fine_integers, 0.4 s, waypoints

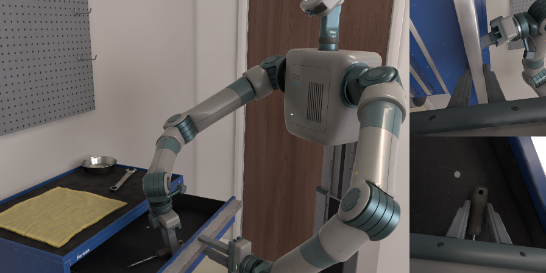R 592 -80 21, -23 -14 -96, -8 99 -12, 32. L 535 32 79, 31 -95 0, 0 0 100, 24. Camera 1065 1019 727, -46 -85 -27, -88 47 0
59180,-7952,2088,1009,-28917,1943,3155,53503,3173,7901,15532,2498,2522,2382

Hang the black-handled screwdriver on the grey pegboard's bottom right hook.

57500,-8910,16286,-4617,-29801,-1051,2159,53614,3220,7903,15557,2500,2533,0
